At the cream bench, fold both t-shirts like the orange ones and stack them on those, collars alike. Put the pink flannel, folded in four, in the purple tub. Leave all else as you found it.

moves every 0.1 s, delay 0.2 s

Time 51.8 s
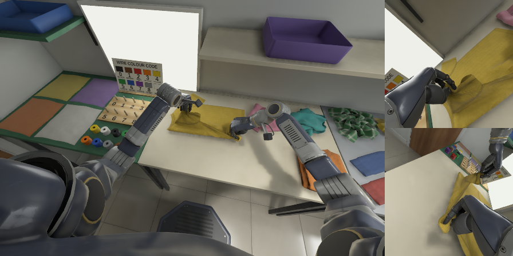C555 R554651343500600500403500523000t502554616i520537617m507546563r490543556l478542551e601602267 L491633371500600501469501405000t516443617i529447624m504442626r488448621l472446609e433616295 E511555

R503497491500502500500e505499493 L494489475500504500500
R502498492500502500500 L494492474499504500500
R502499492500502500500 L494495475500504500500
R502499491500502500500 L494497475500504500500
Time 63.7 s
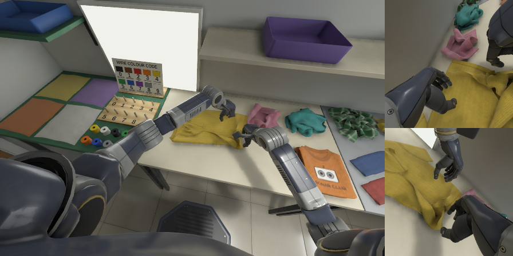C555 R563647336500600500510500600023t515521624i515574625m506543575r490540566l478539560e594618242 L545647373500600500418500443035t515477624i521428625m504427625r488427621l473425610e459600314 E511555

Rm500500499
hold
R500500499 L499500499t500499500
R500502499500502500500 L500502499t500500501
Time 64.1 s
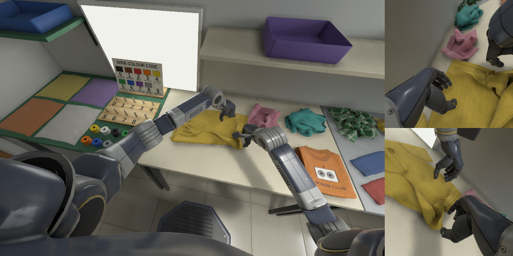C555 R562647336501600500510500600024t515520624i515574625m506543574r490540566l478539560e594618243 L545647373500600500418500443035t515478624i521428625m504428625r488427621l473425610e459600314 E511555

R499505499501504500500 L501504499t501500500r500501500l500501500
R499507499501506500500 L501506499500501500500t501500500i500501500m500501500
R499509499501507500500 L501508499t500499500i500499500m501500500r500501500l500501500
R498512499500509500500 L503510499500501500500t500494499i500502500m500501500
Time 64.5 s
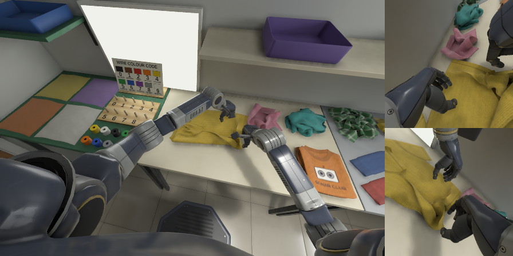C555 R562648336500600500514500599024t515520624i515574625m506543574r490540566l478539560e593619242 L546649373500600500418500443035t515478625i521428625m504428625r488428621l473426610e460601314 E511555

R499514499500511499500 L503511499t499499500m500502500r500501500l500501500
R499513498501511499500 L503510498t500496499
R499511498501509500500 L503509498500501500500t500502500
R499508499501506500500 L502507499
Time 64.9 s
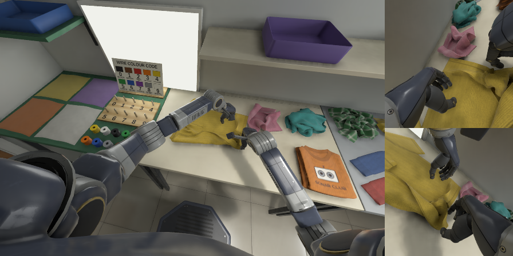C555 R562654336501600501528499596024t515520624i515574625m506543574r490540566l478539560e588622241 L547654372500600500417500444030t515475624i521430625m504429625r488429621l473427610e462601313 E511555

R500505499500504500500 L501504499
R499503499500502500500 L500502499
hold
hold
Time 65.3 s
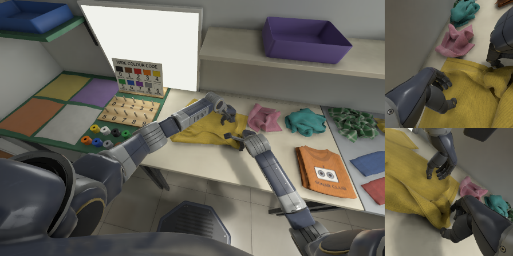C555 R562657336500600501536499593024t515520624i515574625m506543574r490540566l478539560e584624240 L548657372500600500416500445031t515476624i521430625m504430625r488429621l472427610e464601313 E511555

hold
Rt501502500i500499500
Rt501506499i500495499m500500499r500500499l501500499
Rt501511498i501490498m500500497r500500497l501500497 Li500499500m500499500
Rt501513498i501489498m500500497 Lt500501501
Rt501511498i501491499m500500497r500500497l501500497 Li500499501
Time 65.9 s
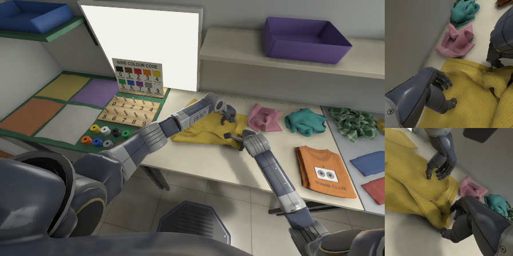C555 R562657336501600501537499593022t514521624i515572625m506543574r490540566l479539560e584624240 L548657373500600500416500445031t515476624i521430625m504430625r488429621l472427610e464601313 E511555

Rm500500497r500500497l501500497
Rt500502500i500499500m500500497r500500497
Rt500499501i500501501m500500497r500500497l500500498 Li501499500
Rt499498501i499502501m500500499r500500499
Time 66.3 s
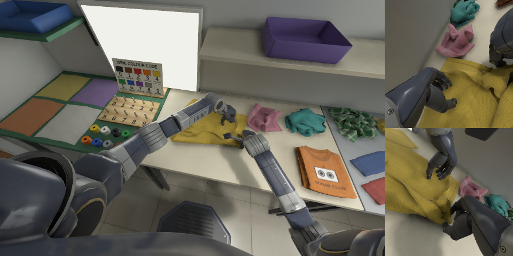C555 R562657336501600501537499593003t516534622i516561623m507543570r490540562l479539556e584624240 L548657372500600500416500445032t515476625i521430626m504430625r488429621l472427610e464601313 E511555

Rt499495501i499504501m500500502r500500502l500500501
Rt499493502i499505501m500500507r499501505l499501504
Rt499493502i499505501 Lt500501499
Rt500498501i500502501r500500504l500500504
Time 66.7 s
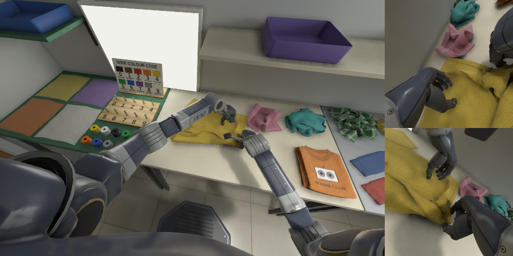C555 R562657336501600501537498593007t515532623i516564624m507543569r491540561l479539555e584624240 L548657372500600500416500445032t515476625i522430626m504430625r488429621l472427610e464601313 E511555

Rt501505499i501495499m500501500r500500501l501499501 Li500499500
Rt501510498i501489498m500500497r500500497l501500498
Rt501512497i501488497r500500497
R500500499m500500497r500500497 Lt500498500i499502500r500506500l500506500
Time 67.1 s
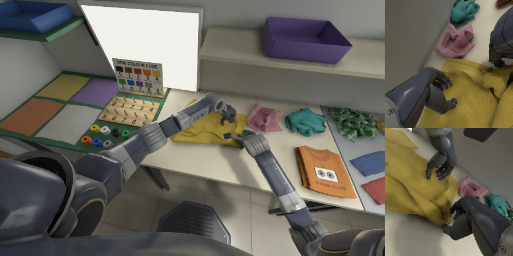C555 R562657336501600501536498593008t515531623i516564625m507544573r490540565l479539559e584624240 L548657372500600500416500445033t515477624i521430625m504430625r488429621l472427610e464601313 E511555

Rt500506499i501495499m500500497r500500497l501500498 Lt500493499i499504499m500502500
Rt500504499m500500497l501500498 Lt501489498i500507498m500503499
Rt500505499i500496499m500500497r500500497l500500498 Li500506499r500502500l500502500
Rt500506498i500494498m500500497r500501497l500500498 Lt500497500i500502500m500502500r500502500l500502500
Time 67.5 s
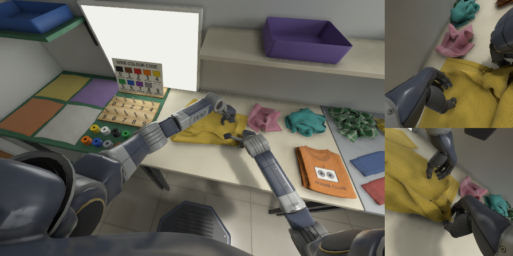C555 R562657336501600501537498593000t516540622i517556623m507544569r490540561l479540556e584624240 L548657372500600500416500445027t515473623i521432625m504430625r488434621l472432610e464601313 E511555

Ri501494498m500500497l500500498 Lt500502501r500502500l500502500
Rm500500497r500501498l500501498 Lr500502500l500502500
Rr500501498l500501498 Lt500503501r500502500l500503500
Rm500501498 Li500500501r500502500
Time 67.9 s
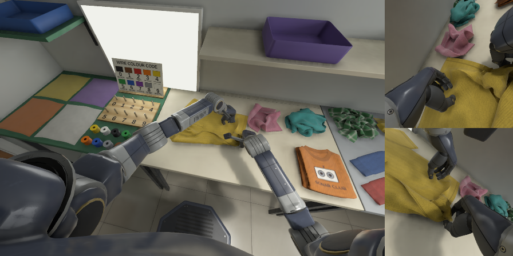C555 R562657336501600501536498593000t516540622i516556623m507544565r490541558l479540553e584624240 L548657372500600500416500445019t516469623i521436624m504433625r488437621l472434610e464601313 E511555

Rr500501499l500501499 Lt499502501
Rr499501499 Lm500501500
Lr500501500l500501500
Lm500502500r500502500
Rr500501500 Ll500501500
Ll500501500
R500498498
R500496497
R500494495500498500500e505498498 Li500501500
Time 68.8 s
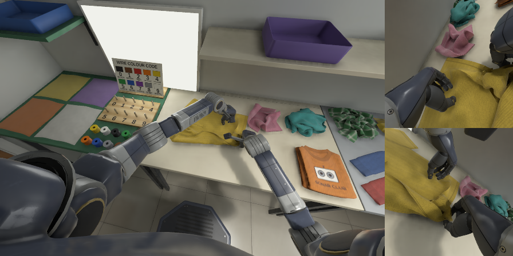C555 R562657336501600501537498593000t516540622i517556623m507545563r490543556l478542551e584624240 L548657372500600500416500445021t515471624i521436625m504435625r488441621l472438610e464601313 E511555

R501492492501497499500
R503490490502496499500
R503489488502495499500 Ll500501500
R503489486502495499500 Lr500501500
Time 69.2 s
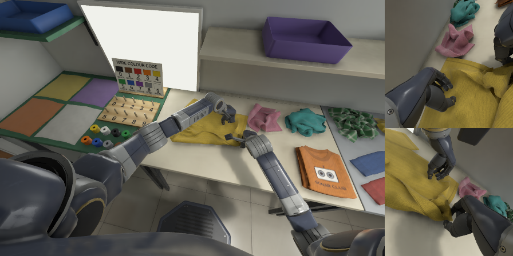C555 R563655334501600502534498594000t516540622i517556623m507545563r490543556l478542551e585624238 L548657372500600500416500445020t515471624i521437625m504435625r488441621l472439610e464601313 E511555

R503490485503496499500
R503490484504496499500
R503491483504496499500
R502493484505496499500
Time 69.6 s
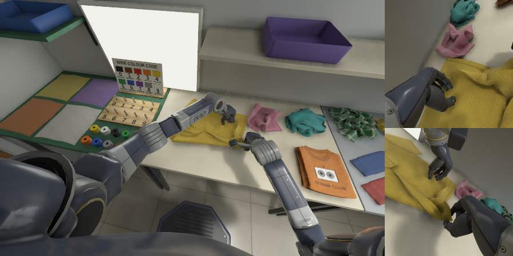C555 R564651329502600506528493596000t516540622i517556623m507545563r490543556l478542551e585623230 L548657372500600500416500445020t515471624i521437625m504435625r488441621l472440610e464601313 E511555

R502495485505496499500e520485481
R501496487504497499500e520485486
R501497490503498499500e516487491
R500498494e510491495
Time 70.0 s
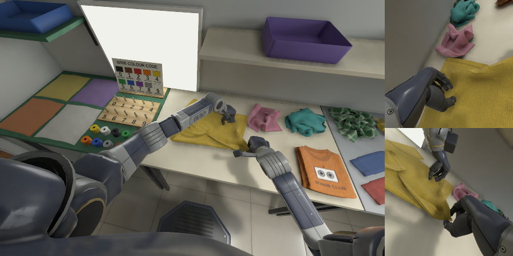C555 R566647322503599514522486597000t516540622i517556623m507545563r490543556l478542551e592619220 L548657372500600500416500445020t515471624i521437625m504435625r488442621l472440610e464601313 E511555

Re505496499
hold
hold
hold
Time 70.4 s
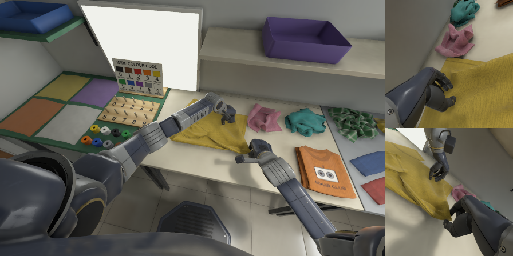C555 R566647320504599516520483597000t516540622i517556623m507545563r490543556l478542551e597615217 L548657373500600500416500445020t515471624i521437625m504435625r488442621l472440610e464601313 E511555

hold
R500498502499500500500
R501495504497500501500
R503493507494500501500
R503492510492500501500
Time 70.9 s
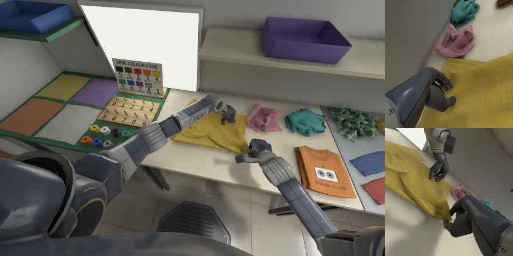C555 R566647320504599516520484597000t516540622i517556623m507545563r490543556l478542551e597615218 L548657373500600500416500445020t515471624i521437625m504435625r488442621l472440610e464601313 E511555

R503493513490500502500
R503495515488500502500
R503498516488500502500
R503500518488500502500
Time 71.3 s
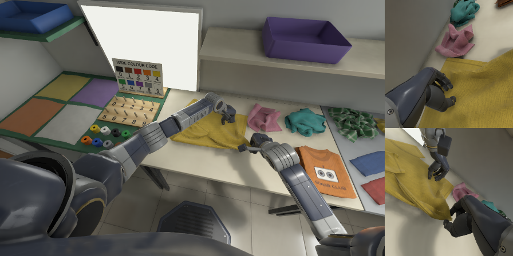C555 R568644324501600504520496598000t516540622i517556623m507545563r490543556l478542551e596617229 L548657372500600500416500445020t515471624i521437625m504435625r488442621l472440610e464601313 E511555

R503503518488501503500
R502505519488501503500
R502506518489500502500
R502507517489500502500
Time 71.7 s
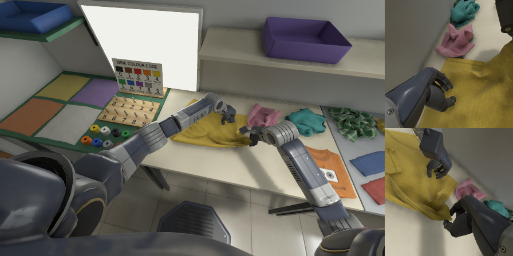C555 R569644331497599485520516597000t516540622i517556623m507545563r490543556l478542551e600613247 L548657372500600500416500445020t515471624i521437625m504435625r488442621l472440610e464601313 E511555

R501509516489500502500
R501511515489500502500
R501511513491500502500
R500510510493500502500
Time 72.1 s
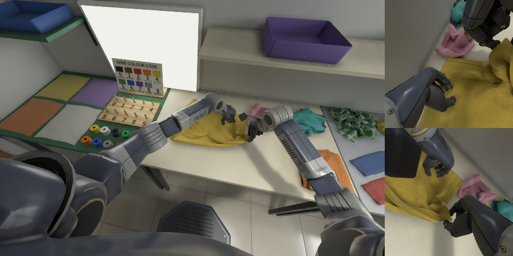C555 R570648338494594467519534592000t516540622i517556623m507545563r490543556l478542551e601607261 L548657372500600500416500445020t515471624i521437625m504435625r488442621l472440610e463601313 E511555

R500508507494500501500
R500505504496500500500
R499502502
hold
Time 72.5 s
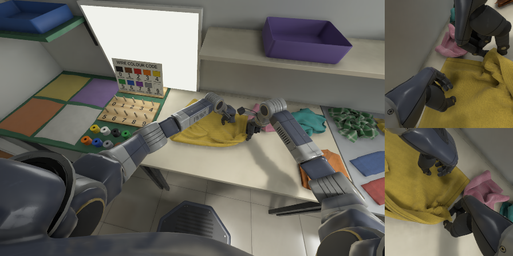C555 R570652343491589455518546587000t516540622i517556623m507545563r490543556l478542551e599603270 L548657372500600500416500445020t515471624i521437625m504435625r488442621l472440610e463601312 E511555

hold
hold
R500499498501498500500 L499498499i500499500r500499500l500499500
R499497497503496500500 L499495499500499500500t500502500i500497500m500498501r500495500l500495500
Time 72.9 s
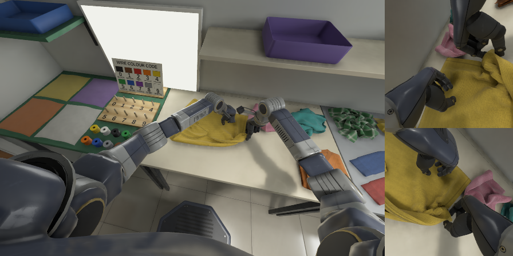C555 R570653343491588454518547587000t516540622i517556623m507545563r490543556l478542551e598603271 L548657372500600500416500445020t515471624i521437625m504435625r488442621l472440610e463601312 E511555

R498495495505494499500 L499492499t500505500i500493500m500494501r500490500l500491500
R499494494507492499500 L498490499500498499500t500504500i500495500m500496500r500490500l501492500e497496504
R499493493509490499500 L498488499500497499500t500506500i500493500m500494500r500490500l501490500
R498492492510488500500 L498487499500497500500t500503500i500497500m500497500r500495500l500494500
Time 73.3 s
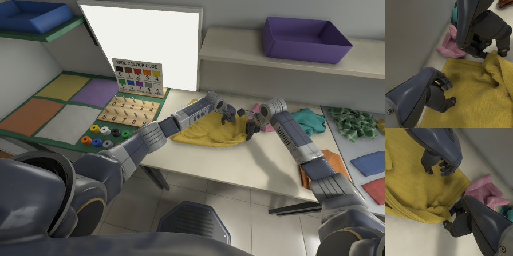C555 R570652342495591458512542590000t516540622i517556623m507545563r490543556l478542551e599604268 L548655372500600500417500444027t515474624i521433625m504432626r488435621l472433610e463601313 E511555

R498492492510487500500e507505480 L499487498500497500500t500504500i500496500m500496500r500496500l500494500
R499493492510487500500 L499488498500496500500t500503500i500497500m500497500r500497500
R499494492509487501500 L498489497500496500500m500498500
R499495492509487501500 L499490497501496500500t500502500i500498500m500498500r500498500l500498500
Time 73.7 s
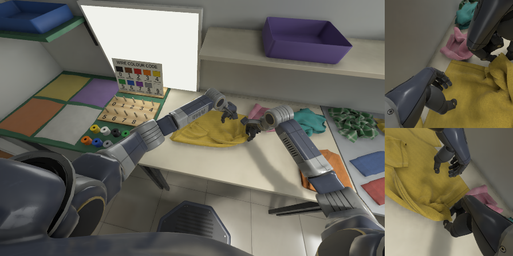C555 R570649340502596472495528596000t516540622i517556623m507545563r490543556l478542551e602607260 L548650372500600500420500440037t515479624i521427625m504427625r488427621l473425610e461600314 E511555

R499495492509487502500 L498491496500496500500m500499500
R499495492509487503500 L498491495500496500500t500502500i500499500m500499500r500498500
R499496492509487503500 L498491493500496500500i500499500m500499500
R499497493509486503500 L498491492500495500500t501502500i500499500l500499500
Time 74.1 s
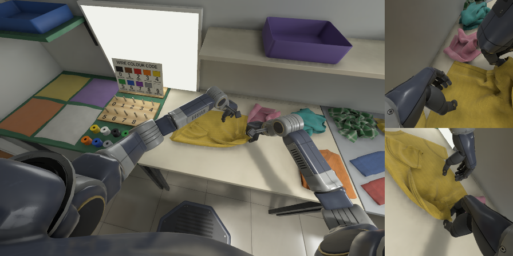C555 R570647337503599487475514596000t516540622i517556623m507545563r490543556l478542551e602610250 L547645371500600500424500435041t515481624i521425625m504425625r488425621l473422610e460600314 E511555

R500497493508486504500e502502482 L498492491500495500500i500499500m500499500r500499500
R500497492508486504500e502500484 L498492490500495500500i500499500m500499500r500499500l500498500
R500496493508486504500 L497493488500495500500t500501500i500499500
R500497493508486505500 L497493488500495500500i500499500m500499500r500499500
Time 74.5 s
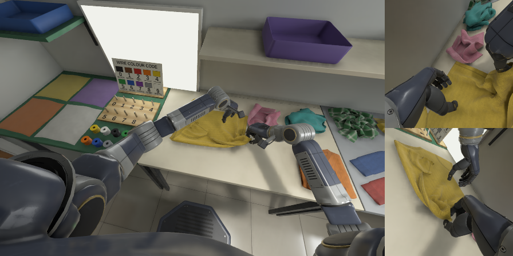C555 R570646335500600500456500590000t516540622i517556623m507545563r490543556l478542551e602612240 L547642368500600500429500430044t515483624i521424625m504424625r488423621l472422610e459601313 E511555

R500498493507487505500 L497494488500494500500
R500497493507487505500 L497493488500494500500
R500497494507486506500 L497494487500495500500
R501498494506486506500 L498495487500495500500
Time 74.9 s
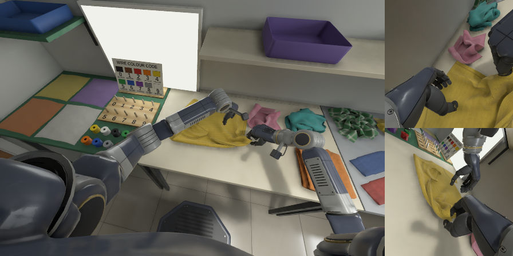C555 R570645333491599511439486578000t516540622i517556623m507545563r490543556l478542551e602613234 L546639363500600500435500424046t515483624i521423625m504423625r488422621l472420610e458603312 E511555

R501499494506486507500 L498496486500495500500
R501499494506486507500 L498496486500495500500e499501499
R500499494506487507500 L498496486500495500500
R499498494505487508500 L498496485500495500500
